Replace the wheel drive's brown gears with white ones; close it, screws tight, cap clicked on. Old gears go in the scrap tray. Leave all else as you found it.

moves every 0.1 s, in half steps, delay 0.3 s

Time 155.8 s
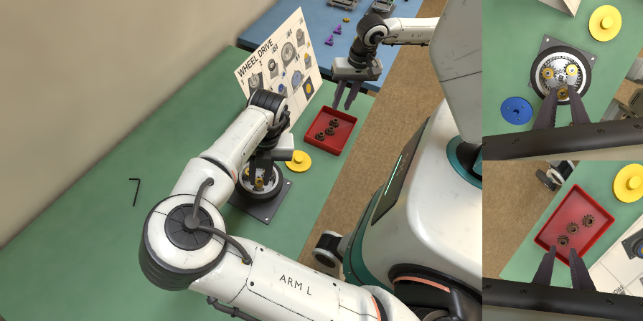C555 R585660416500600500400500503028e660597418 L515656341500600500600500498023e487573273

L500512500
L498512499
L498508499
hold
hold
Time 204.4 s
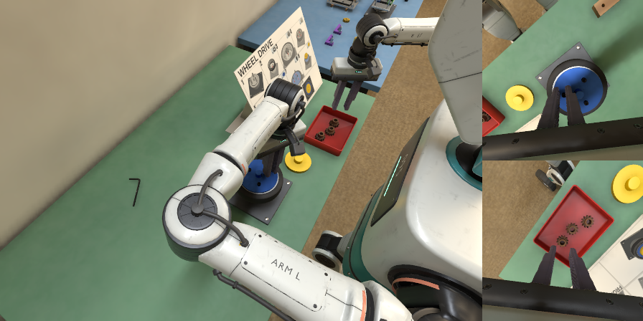C555 R585660415500600500400500503028e660597418 L522657352499600499413498451013e490586286

R498498499 L502500459
R497498497 L517500478
L522500509
L511500532
L497500541
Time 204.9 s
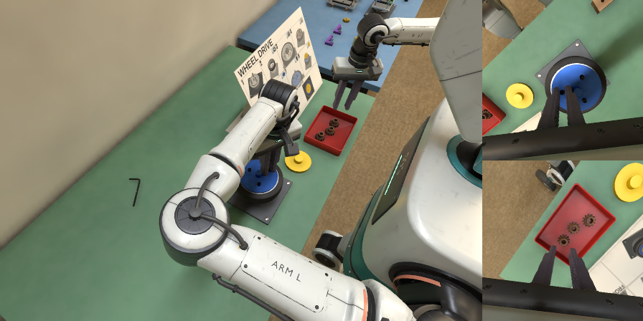C555 R586660416500600500400500503028e660597418 L523657349501600502412502453012e488585282

L484498520
R503502503 L478498491
R502500501 L488500469
R499498498 L502500459
L517502478
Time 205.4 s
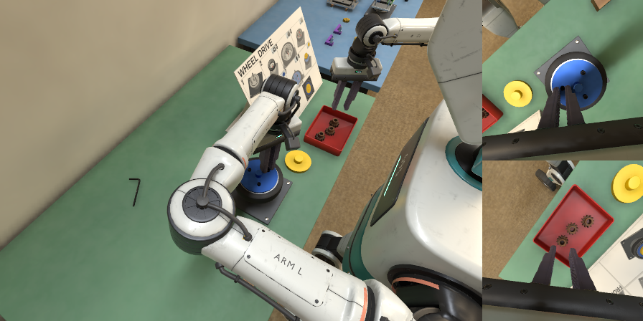C555 R585660416500600500400500503028e660597418 L520657353500600500412500452011e489586284

L522502509
L512502531
L498500541
L495498526
R503502503 L496498505
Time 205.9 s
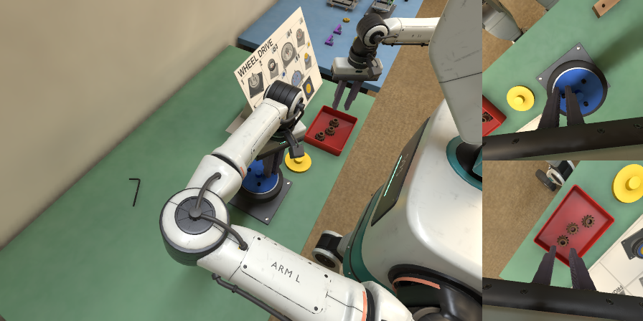C555 R585660415500600500400500503028e660597418 L523658350499600499413499452013e489586285

L498498499
R500500500 L499500498
R498500499
hold
L498500499
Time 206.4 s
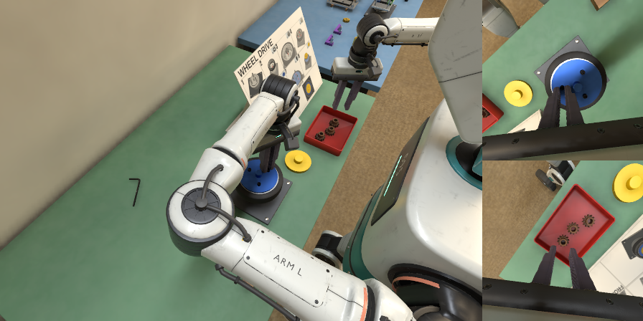C555 R586660416500600500400500503028e660597418 L521657353500600500412500452011e489586285

L489500495
L483500487
L489500472
L501500461
L514502479
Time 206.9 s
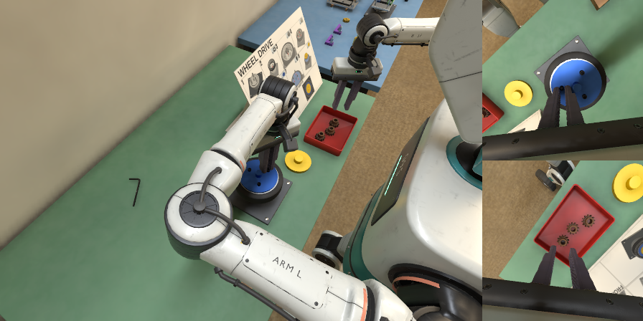C555 R585660416500600500400500503028e660597418 L521657353501600501412501452012e488586283

L522502509
L510500530
L499498539
L494498527
L496500507
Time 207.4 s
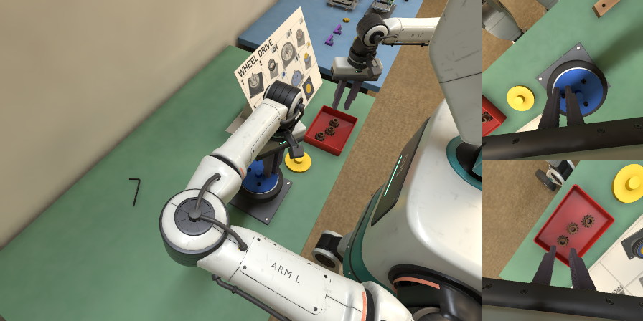C555 R585660415500600500400500503028e660597418 L523658350499600499413499452013e489586285

R502500501 L498498499
R500500500 L499500498
hold
hold
L500480500
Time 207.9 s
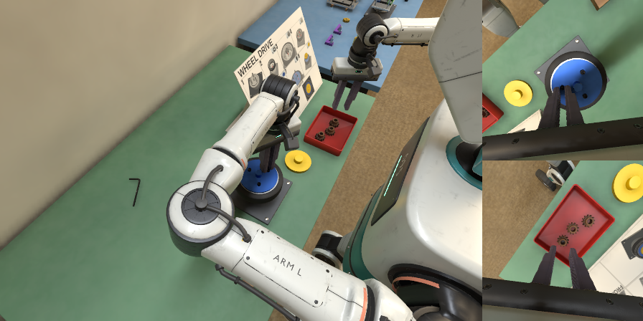C555 R585660416500600500400500503028e660597418 L521657353500600500412500452011e489586285

L496464499500496500519
L473466492502478499500
L444476484502458499500
L420486475504440499500e477490443
L405494470507428498500e476490433
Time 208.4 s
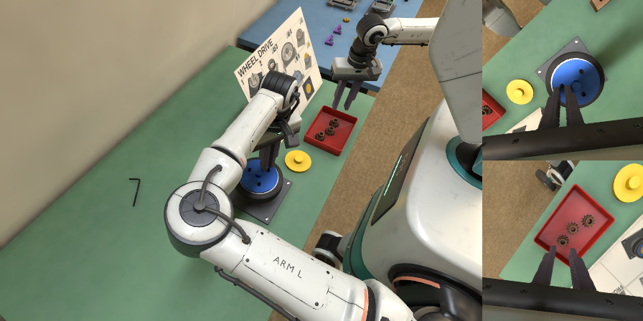C555 R585660416500600500400500503028e660597418 L520653353500600501414500449011e488584283

L399498468507424498500
L398500470507424498500
L398504470506422495500
L399510468506422493500
L401518469507424492500
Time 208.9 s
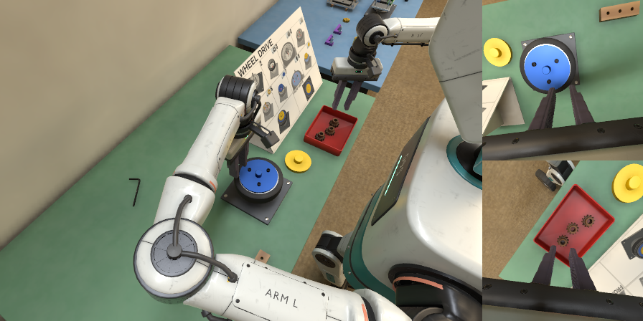C555 R585660416500600500400500503028e660597418 L495650345500600506461506408030e482583265

L403524470505422489500
L402528472505422489500
L400528471507424492500
L403526470507422490500
L403526470507422490500
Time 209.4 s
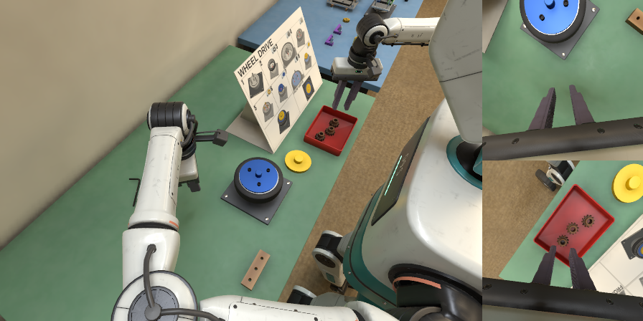C555 R585660416500600500400500503028e660597418 L468654337502599512536511407030e480588254

L400526471507424490500e498512499
L400526471507422490500
L400526471507422492500
L404528472507424492500
L423532480504438493500
